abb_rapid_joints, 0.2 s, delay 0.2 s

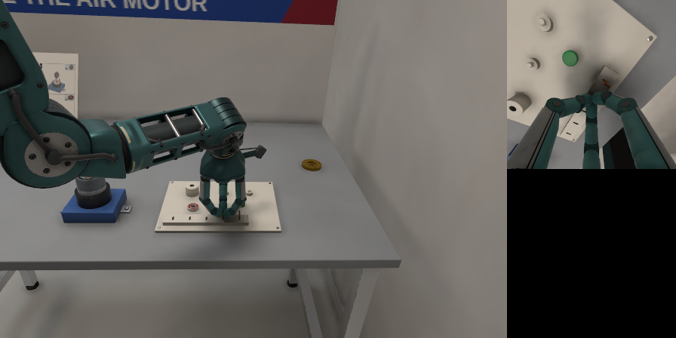R joints 19 6 83 33 -66 121, 455 -68 37, 0 0 -100, -84 -55 0, 0, tips 0 -7 151, 8 5 152, -7 4 152. Torso joints 826. Base. Camera -48 -414 485, 76 42 -49, 50 -86 4
MoveAbsJ [18.7,6.3,83.3,33.4,-66.4,121.0], vmax, fine, tool0;
g_MoveTo 0.2;
Set_thumb [0.0,-7.3,151.4];
Set_index [8.2,4.8,152.1];
Set_middle [-7.3,4.2,152.0];
Set_torso [825.9];
Set_base [0.0,0.0,0.0];

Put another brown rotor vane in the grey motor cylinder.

MoveAbsJ [17.0,4.7,91.1,32.5,-72.0,123.6], vmax, fine, tool0;
g_MoveTo 0.0;
Set_thumb [0.0,-3.1,149.3];
Set_index [1.2,1.0,148.2];
Set_middle [-1.1,0.7,148.7];
Set_base [0.2,0.0,0.0];
